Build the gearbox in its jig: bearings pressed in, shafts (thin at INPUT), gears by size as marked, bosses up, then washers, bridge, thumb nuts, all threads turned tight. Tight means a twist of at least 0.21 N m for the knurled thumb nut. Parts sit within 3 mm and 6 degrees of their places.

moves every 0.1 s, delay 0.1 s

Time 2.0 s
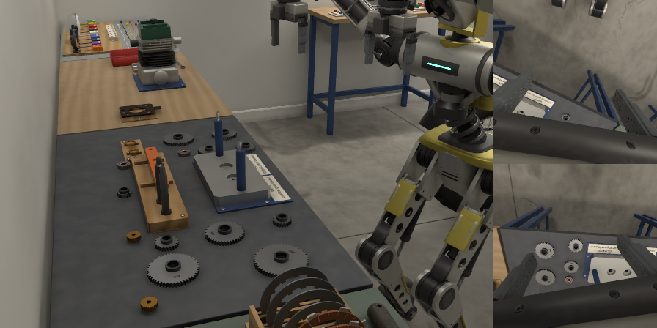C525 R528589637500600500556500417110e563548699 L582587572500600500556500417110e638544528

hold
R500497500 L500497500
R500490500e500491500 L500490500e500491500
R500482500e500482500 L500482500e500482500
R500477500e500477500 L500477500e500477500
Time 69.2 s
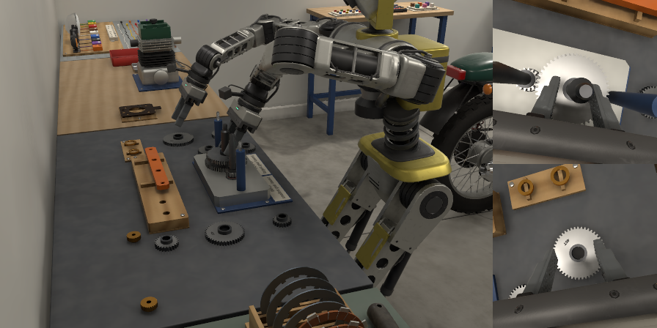C525 R443645643452586486473500596051e516589705 L484639579453587485470500596041e523561522

L530484493500486500500
L533492478500480500500
L532499462500476500505e509491485
L529506452500474500500
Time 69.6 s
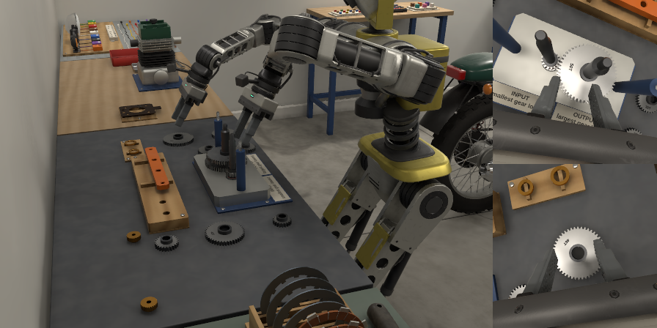C525 R444645643452586486473500596051e517589705 L496634573457587475450500586041e525556519

L524509448500473500500
L521512447500473499500
L519513447499473499500
L519513447499474500500e516504468
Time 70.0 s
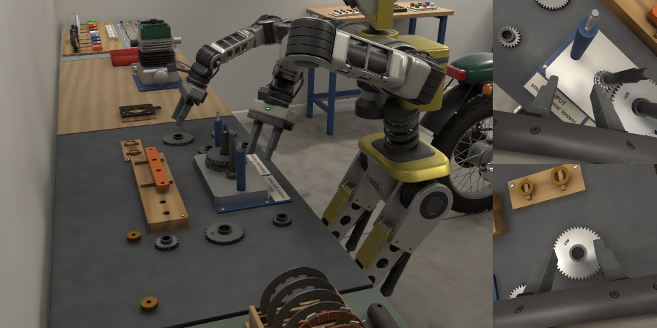C525 R444645643452586486473500596051e517589705 L506638550470587461420500561046e530558506

L519513447500474500500e519505468
L518512449500474500500
L517512452500477500500
L513510461499484500500
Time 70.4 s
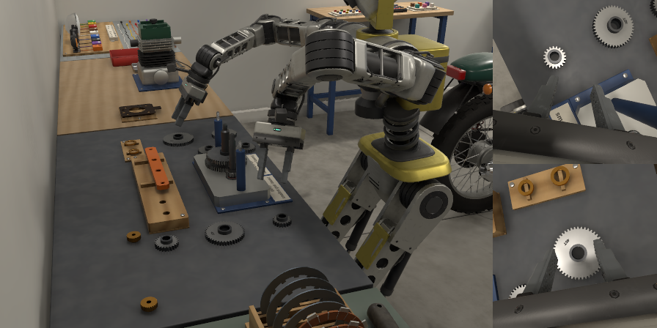C525 R444645643452586486473500596051e517589705 L513643528486587452404500527046e539561492

L510507472499492499500
L505504485e511507487
L502501495500500500500
L500500500
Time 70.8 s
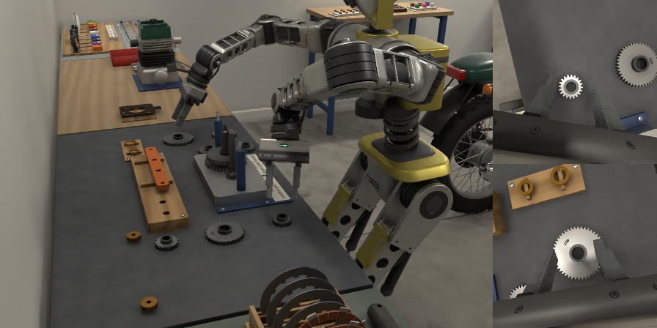C525 R444645643452586486473500596051e517589705 L517646518492587451401500516046e544564486

hold
hold
hold
L500511499e498512497
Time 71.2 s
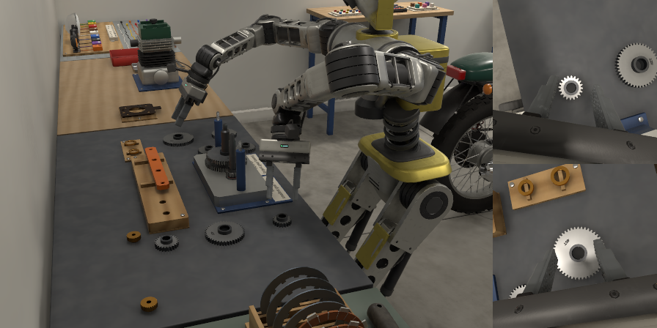C525 R444645643452586486473500596051e517589705 L517646518492587451401500516046e544564486

L500521498e497524495
L500524497e498529494
L500521498e499526495
L501515499e499517498
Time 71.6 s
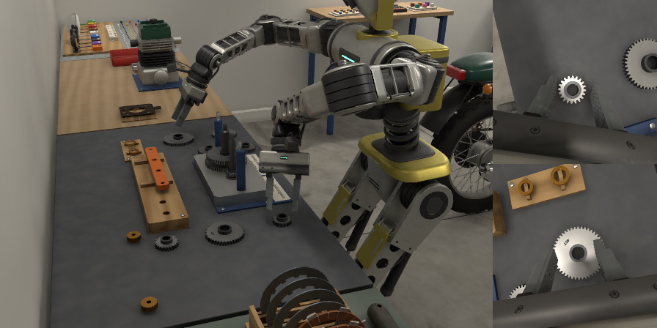C525 R444645643452586486473500596051e517589705 L517655517492587451401500516046e543574484

L500508500
hold
hold
L500500500500500500460
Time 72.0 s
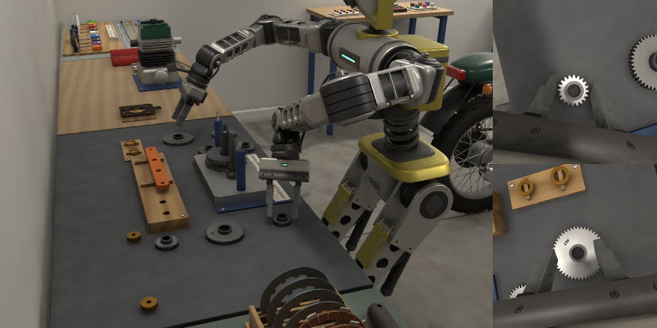C525 R444645643452586486473500596051e517589705 L517657517492587451401500516046e543576484

L500500500500500500460
L500500500500500500463
hold
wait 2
L499488503
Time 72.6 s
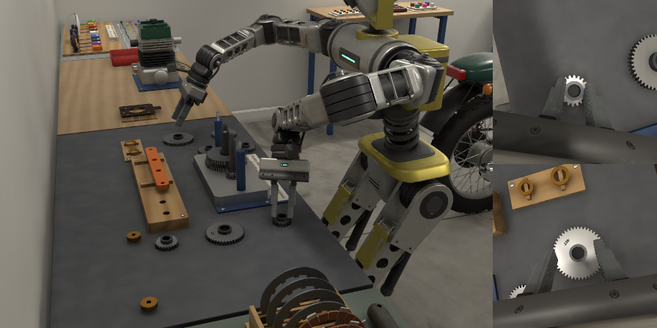C525 R444645643452586486473500596051e517589705 L517657517492587451401500516025e543576484

L497474508500503500500
L492464518500512500500
L487461529500522500500
L485460536500528500500
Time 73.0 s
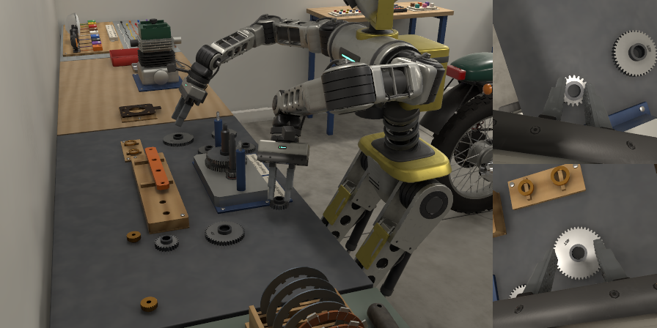C525 R444645643452586486473500596051e517589705 L514643525484587453405500532025e542569486

L485461540500530500500e492472518
L485462540500530500500
L483462540500530500500
L479463538500530500500
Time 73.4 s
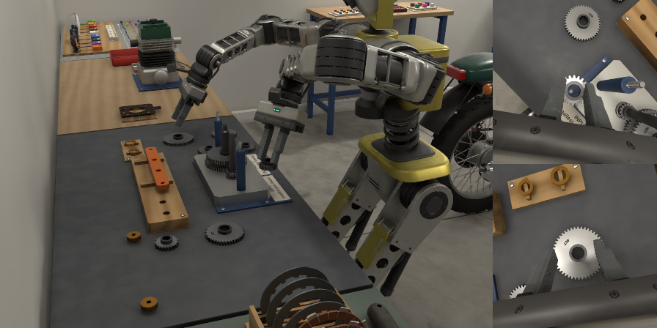C525 R444645643452586486473500596051e516589705 L507627542465587464428500570025e539558493

L473465537500530500500
L466474535500529500500
L462485533500526500500
L466497525500519501500
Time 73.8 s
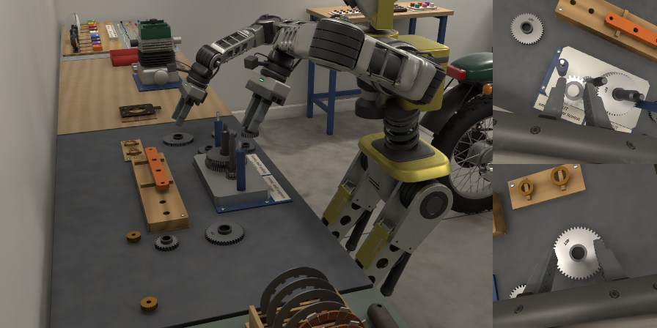C525 R444645643452586486473500596051e517589705 L494616557454587481463501593025e537555498

L474504517500510501500e490504511
L486505508500504500500e494501507
L495502503
hold
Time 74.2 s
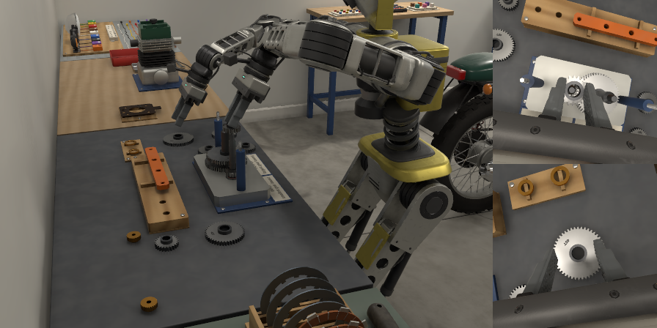C525 R443645643452586486473500596051e516589705 L487617562452587486472501596025e534556502

hold
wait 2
L501500499
hold
L500500499
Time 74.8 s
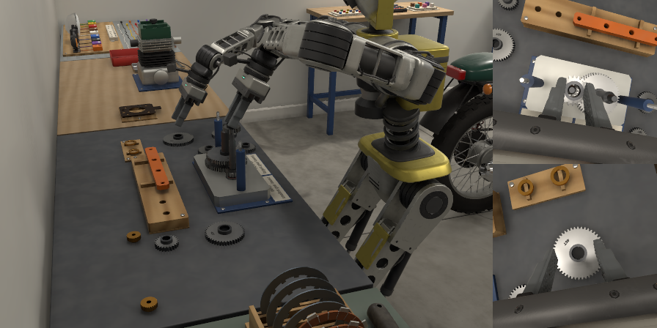C525 R444645643452586486473500596051e517589705 L487617561452587485472500596025e534556501

hold
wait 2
R500511500 L501506500
R499521499 L501512500
R499525499 L501514500
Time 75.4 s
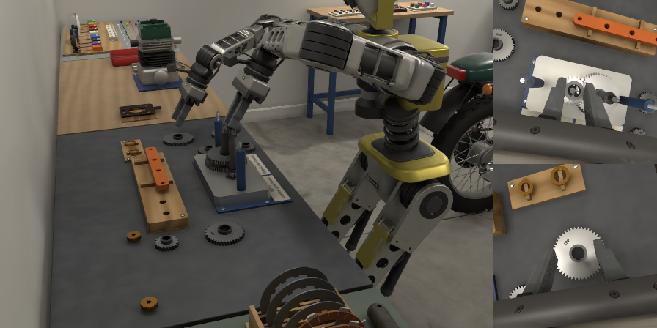C525 R444648643452586486473500596051e516590705 L487619561453587485471500596025e533557501

R499522500 L500512500
R500515500 L500511500
R500508499 L500509500
R500503500 L500507500
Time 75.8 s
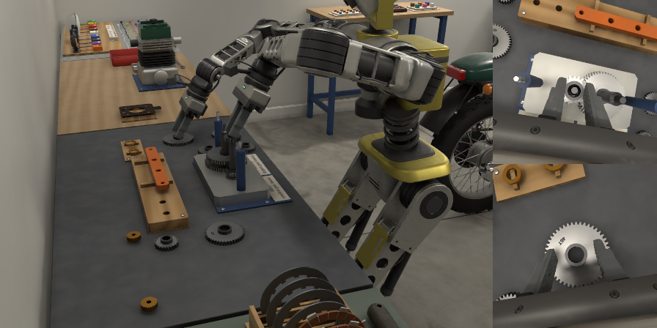C525 R443656643452586486473500596051e515593704 L487624561452587485472500596025e532560502

R500501500500500500460 L500506500
R500500501500500500460 L500505500
R500500500500500500467 L500506500
L501513500
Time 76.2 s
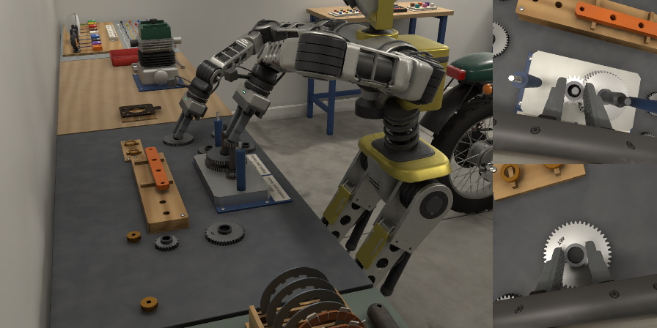C525 R443657643452586486473500596030e515593704 L487626561452587486472500596025e532561502

L501521500
L500526500
L500528500
L500523500e496510501
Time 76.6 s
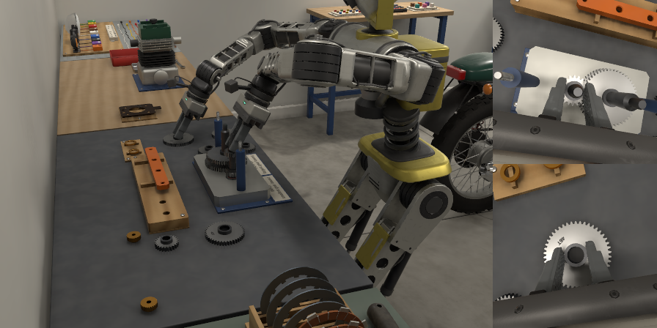C525 R443657643452586486473500596030e515593704 L487636561452587485472500596025e529567502

L500517500e497506502
L500509500
L500505500500500500511
hold
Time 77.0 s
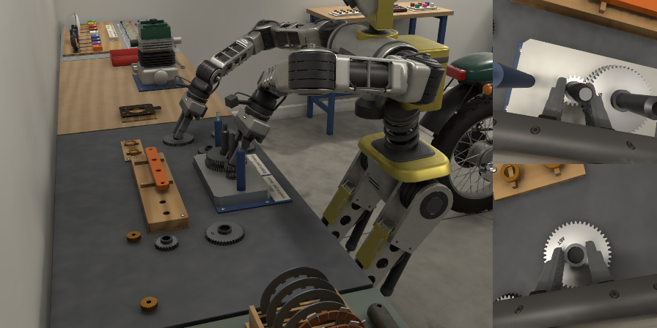C525 R443657643452586486473500596030e515593704 L487642561452587486472500596025e528569503

hold
hold
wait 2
R501489497 L495488499
R503477493 L488476496
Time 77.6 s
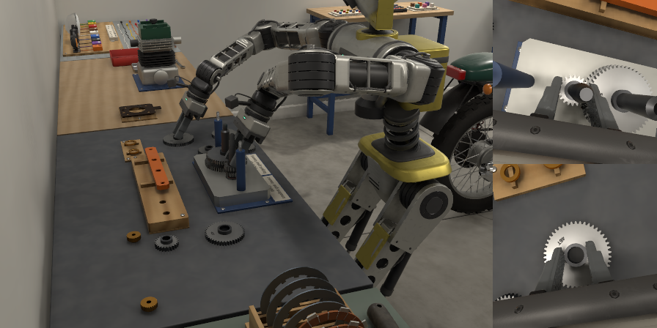C525 R443656643452587486473500596030e515593704 L487642561452587486472500596036e529569503

R506466482 L475472488
R512464471 L466477478
R514465463 L466486465
R515468460e481491482 L473495454500500501510e518499476
